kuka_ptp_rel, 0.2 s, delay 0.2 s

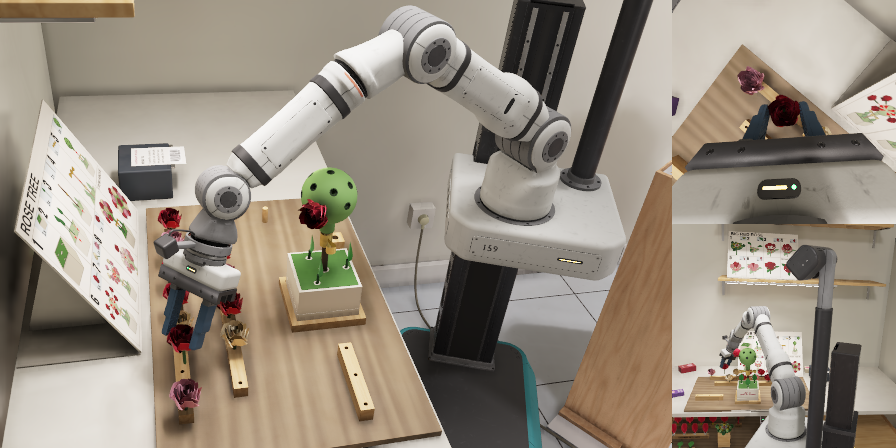R joints 47 50 74 22 33 -40, 600 -520 108, 42 -16 -89, -38 -92 -2, 43. Torso joints 487. Base. Camera 1344 -227 870, -82 -9 -57, -16 98 8

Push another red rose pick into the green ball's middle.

PTP_REL {A1 3.77, A2 -1.76, A3 2.51, A4 8.21, A5 5.36, A6 -5.00}
GRIP(33.7)
